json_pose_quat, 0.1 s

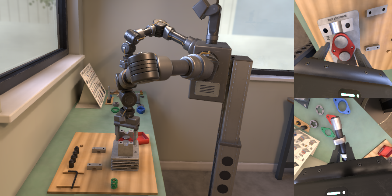R 571 -203 1126, 0 0 -100, -90 43 0, 18. L 387 392 981, 0 0 -100, 99 -16 0, 79. Base. Camera 80 1431 1533, 20 -93 -30, -97 -22 6
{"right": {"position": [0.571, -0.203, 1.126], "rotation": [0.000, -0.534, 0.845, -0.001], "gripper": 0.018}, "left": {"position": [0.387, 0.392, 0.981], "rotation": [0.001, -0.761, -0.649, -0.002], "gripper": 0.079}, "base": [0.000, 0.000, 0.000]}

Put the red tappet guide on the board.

{"right": {"position": [0.570, -0.202, 1.128], "rotation": [0.002, -0.534, 0.845, 0.000], "gripper": 0.008}, "left": {"position": [0.387, 0.393, 0.980], "gripper": 0.054}}
